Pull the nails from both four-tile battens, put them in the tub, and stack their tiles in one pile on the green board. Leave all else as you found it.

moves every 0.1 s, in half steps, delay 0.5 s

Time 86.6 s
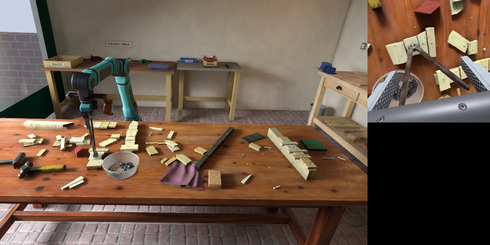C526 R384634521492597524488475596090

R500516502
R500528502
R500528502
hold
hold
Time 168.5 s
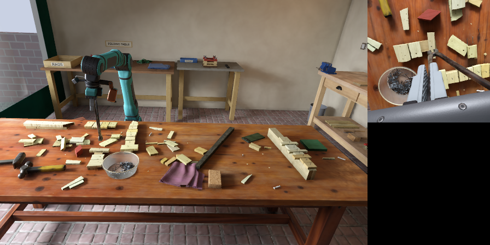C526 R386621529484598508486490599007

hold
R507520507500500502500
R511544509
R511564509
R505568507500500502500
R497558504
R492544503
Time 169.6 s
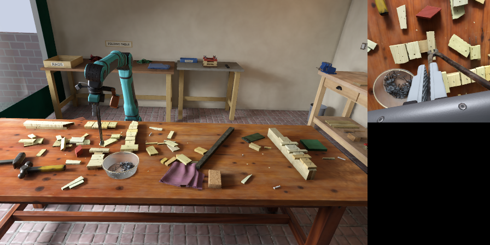C526 R387631530483598507486490599007

R490498501
R494498501
R498504502
R500508502
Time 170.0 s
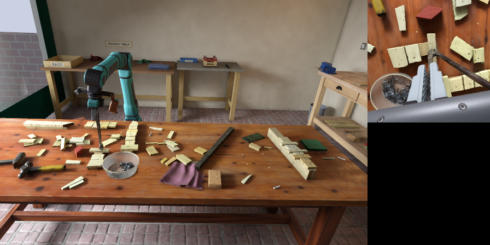C526 R384636530483598507486490599007

R500508502
R500510502500500500517
hold
hold
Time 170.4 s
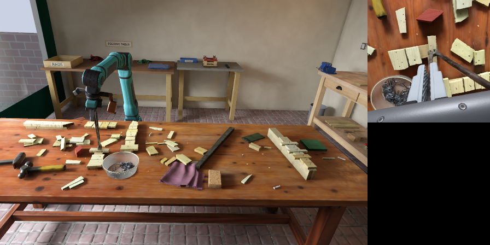C526 R383637530483598507486490599007

hold
R498506502
R496498503
R490488501
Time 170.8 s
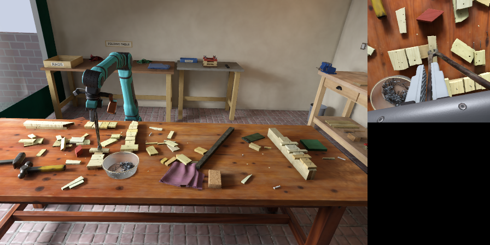C526 R383637530483598507486490599021

R482480500
R472474500
R466476499
R464482501
R474488514507502495500
R488488532517504492516
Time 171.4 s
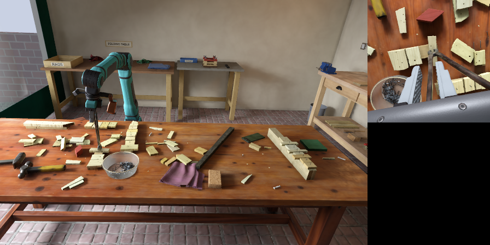C526 R382637530483598508486490599024

R502490546524506487500
R511490551526506486540
R511492539521504489540
R509494525513502494540
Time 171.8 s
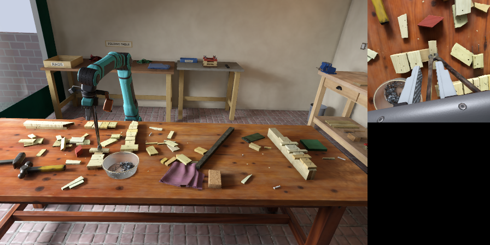C526 R378634529483598508486490599024

R506496511506502497524
hold
hold
R502498502
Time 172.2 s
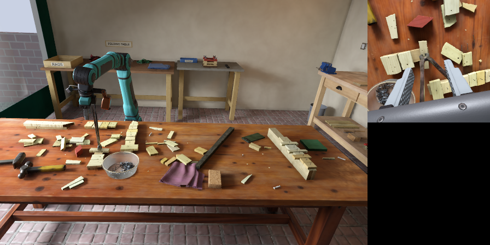C526 R377633535489598518488481597061

R517502504
R533506506
R541508507
R537506507
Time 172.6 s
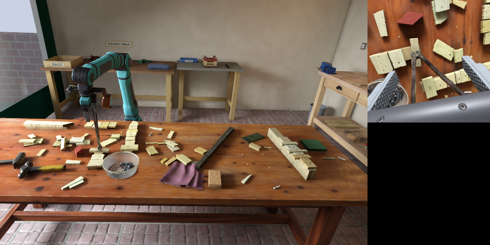C526 R378632537492597523488476596104

R525504505
R515504504
hold
hold
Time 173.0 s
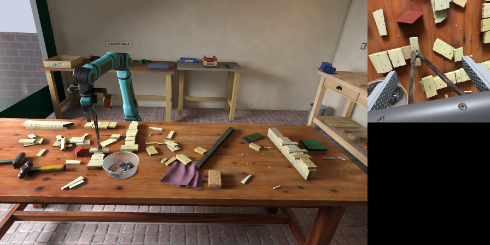C526 R380633538492597523489476596104

hold
R500498502500500500460
R500498502500500500460
R500498502500500500460
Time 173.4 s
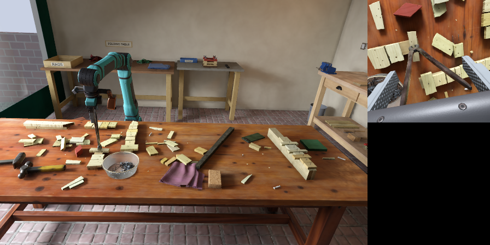C526 R384634538491597523489476596104

R500498502500500500478
hold
R500498502500500500497
hold
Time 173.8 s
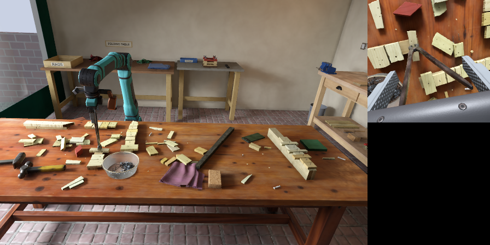C526 R385634538492597523488476596085

hold
R500506502
R500524502
R500530502
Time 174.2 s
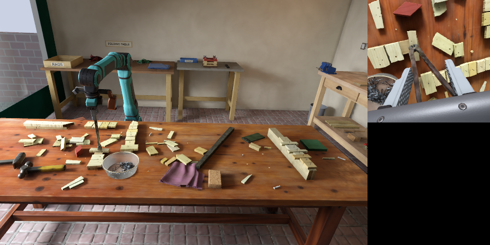C526 R385634538492597523488476596053

R500526502500500500503
hold
hold
hold
hold
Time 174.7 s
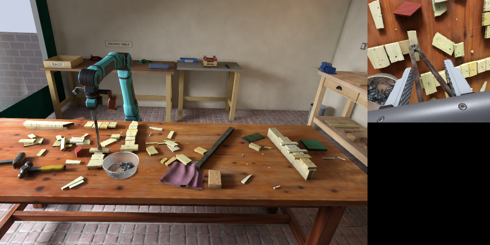C526 R385635538492597523488476596050

hold
R499516504
hold
hold
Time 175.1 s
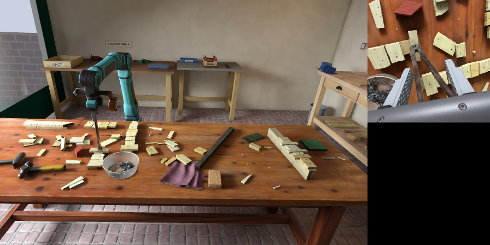C526 R385636538491597522488477597053

R498534516488500498497
R494550527475500495479
R481552527476500487500
R468552518487500480500
R500492498500500500500
hold
R500490502
hold
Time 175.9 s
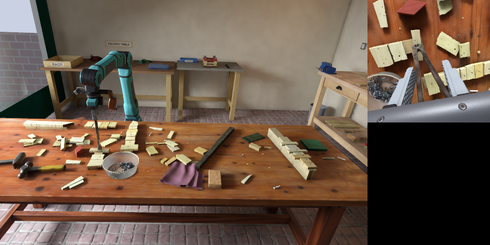C526 R385636540492599514488485598040

hold
R500496502500500500468
hold
hold
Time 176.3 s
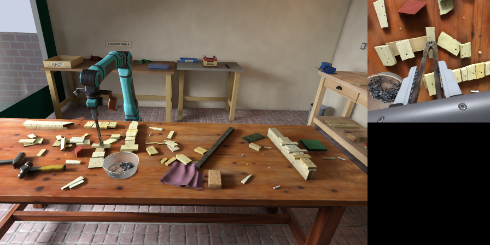C526 R384637539493599515488484598032

hold
R500498502498500500500
R500498502496500501500
R500496502494500501500
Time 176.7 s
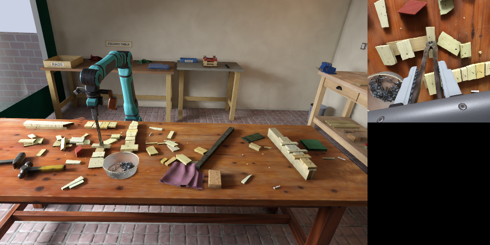C526 R384637539493599515488485598030

R502496500490500499500
R502496500486500500500
R502496498482500500500
R502496498482500498500
R500498498482500498500
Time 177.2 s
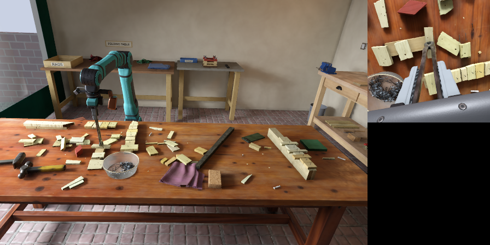C526 R384637539492599514488485598029

R500498498484500498500
R500500500486500500500
R502500500488500500500
R502504498
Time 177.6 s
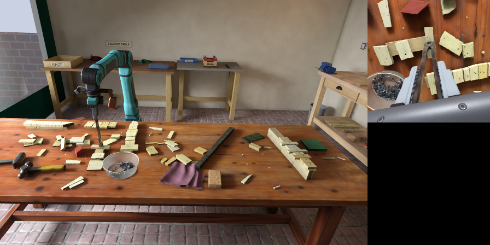C526 R385636539492599509488490599029

R502506498
R500508498
R500508498492498499500
hold
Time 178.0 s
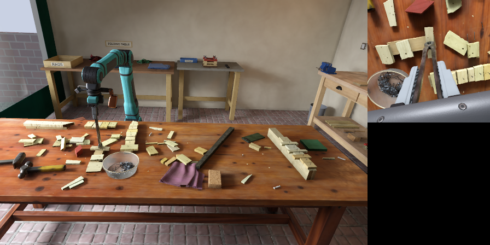C526 R385636539493600503488496599029

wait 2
R496508515492500499510
R494508527492500499516
R495500521
R499492506498500500525
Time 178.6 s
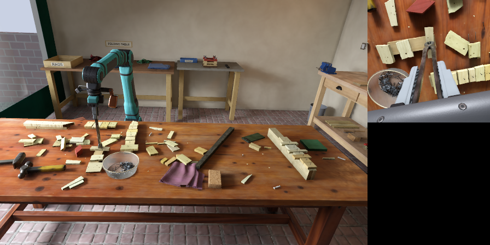C526 R385636539493600502488497599029

R500486498512500500500
R500482502527500502500
R499480510537500503500
R500482514541500503500
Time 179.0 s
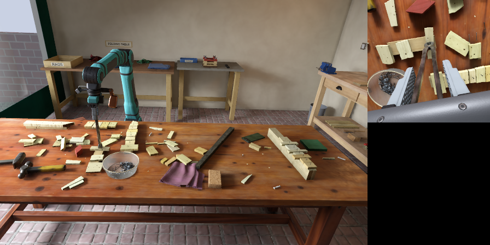C526 R384637541493600500488499599045

R502484512531502502500
hold
hold
R501496504504500499482
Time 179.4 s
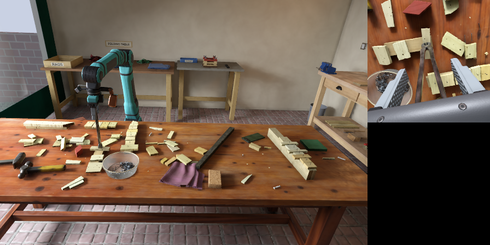C526 R384635541493599507488492599070

hold
hold
hold
R500500502
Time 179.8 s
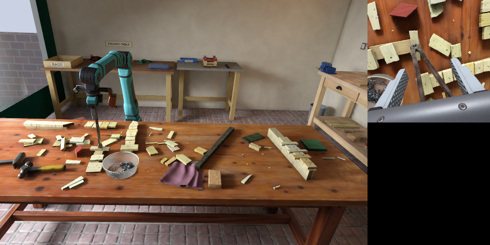C526 R384633543492597522489477597070

R500514502
R500528502
R500528502
hold
hold
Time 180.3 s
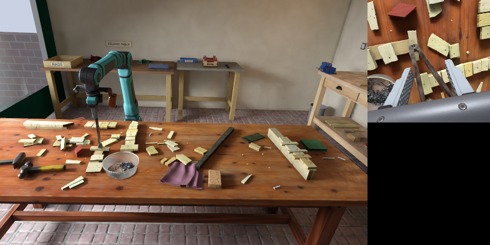C526 R384633543492597523488476596052

R500510502
hold
hold
R498520516488500500500
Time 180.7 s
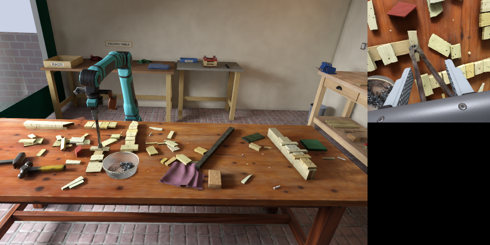C526 R384636543492597523488476596052

R496532529475500497497
R496540529473500498500
R494546519479500497481
R482546502490500489500
R466548499501500480500
R451546497508500471500
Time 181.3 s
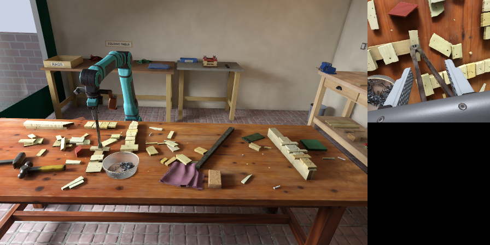C526 R384636543492598520488479597052

R443546496512500466500
R439548496513500462492
R437548496513500462500
R452546500512500470504
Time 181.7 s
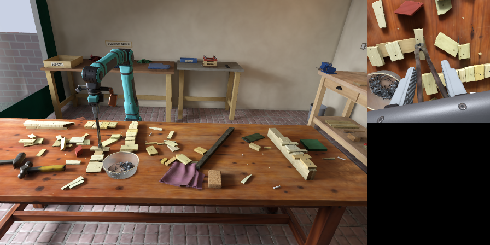C526 R382637546497600506488494599040

R476540503512500486500
R519526509508498513500
R560512514505498538500
R589510518503498554500
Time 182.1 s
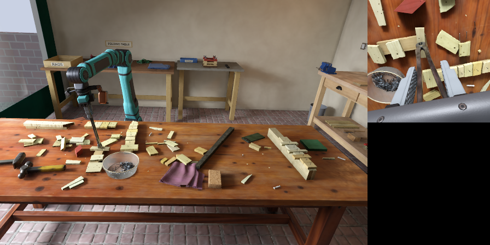C526 R374637544514599507486495599038

R603514518502498560500
R601520519504498558500
R589526516505498550511
R562528514507500535500
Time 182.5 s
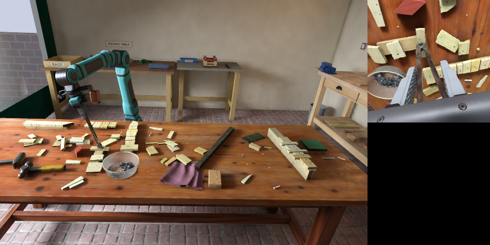C526 R370638544521597508487494599038

hold
hold
R494522503506500499500
R467522498506500483500
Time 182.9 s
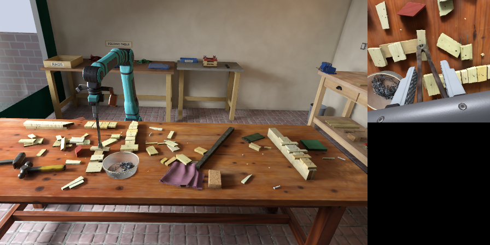C526 R385636546489599504489495599040

R443524496508500467500
R441532496506500469500
R455544496505500477483
R463546497505500479500
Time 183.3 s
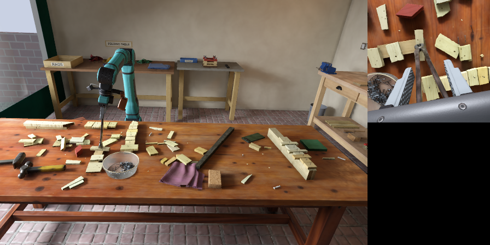C526 R392637547478597505489492599049

R461546497507500477500
R451544498510500470500
R445544497512500466500
R437546496513500462493
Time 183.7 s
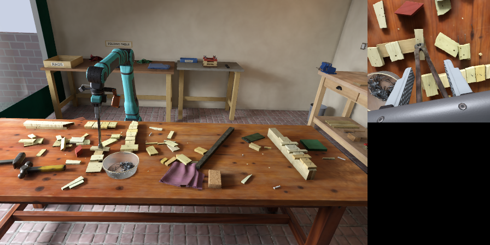C526 R385637546491599506488492599049

R437548496513500462504
R451544498512500470500
R476538503510500487500
R519524508508498513500
